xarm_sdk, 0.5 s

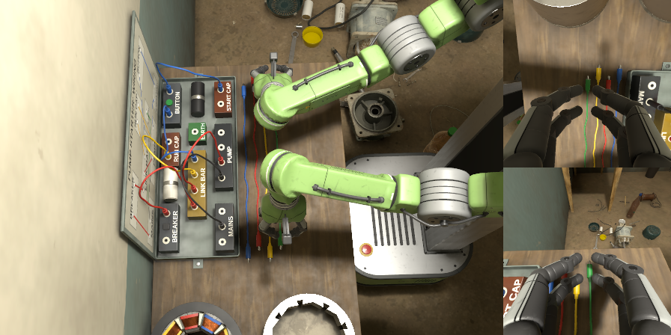R 469 -217 56, 0 -71 -70, -100 0 1, 13, tips 18 -14 147, 18 14 147, -18 15 147, -18 -14 147. L 460 190 97, 0 17 -99, 100 0 0, 12, tips 18 14 147, 18 -14 147, -18 -15 147, -18 15 147. Base. Camera 513 462 1274, 1 -33 -94, -100 2 -2
right.set_servo_cartesian([468.8, -216.6, 56.4, 179.6, -45.3, -89.5])
right.set_gripper_position(85)
right.move_thumb(18.4, -14.4, 146.9)
right.move_index(18.4, 14.2, 146.5)
right.move_middle(-18.4, 14.5, 146.8)
right.move_ring(-18.4, -14.4, 146.9)
left.set_servo_cartesian([460.0, 190.3, 97.4, -179.9, -9.7, 90.0])
left.set_gripper_position(84)
left.move_thumb(18.4, 14.4, 147.0)
left.move_index(18.4, -14.0, 146.6)
left.move_middle(-18.4, -14.6, 146.6)
left.move_ring(-18.4, 14.5, 146.8)
base.move(0.0, 0.0, 0.0)

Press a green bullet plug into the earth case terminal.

right.set_servo_cartesian([465.7, -217.1, 44.7, 180.0, -45.0, -91.5])
right.set_gripper_position(86)
right.move_thumb(18.4, -14.3, 146.9)
right.move_index(18.4, 14.1, 146.6)
right.move_middle(-18.4, 15.1, 147.1)
right.move_ring(-18.4, -14.3, 147.0)
left.set_servo_cartesian([460.1, 190.6, 97.7, -180.0, -9.8, 90.1])
left.set_gripper_position(87)
left.move_thumb(18.4, 14.3, 147.0)
left.move_index(18.4, -14.3, 146.7)
left.move_middle(-18.4, -14.5, 146.9)
left.move_ring(-18.4, 14.4, 146.9)
base.move(-0.1, 0.0, 0.0)
